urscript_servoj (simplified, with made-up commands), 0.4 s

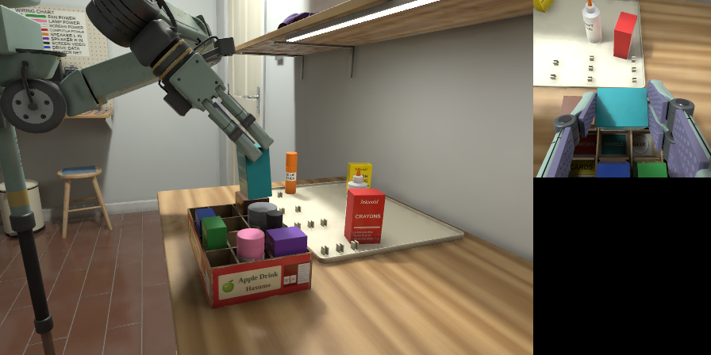R joints -11 110 77 123 108 106 -114, 613 -315 996, 69 -1 -73, 7 -100 7, 50. Torso joints 617. Base. Camera 495 -831 1082, 26 93 -26, 96 -27 2
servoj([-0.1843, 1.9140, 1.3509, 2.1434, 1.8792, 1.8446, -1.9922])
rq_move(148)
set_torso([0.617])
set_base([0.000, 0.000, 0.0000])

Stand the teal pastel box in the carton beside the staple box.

servoj([-0.1301, 1.9365, 1.4431, 2.1804, 1.7970, 1.8225, -2.0790])
rq_move(171)
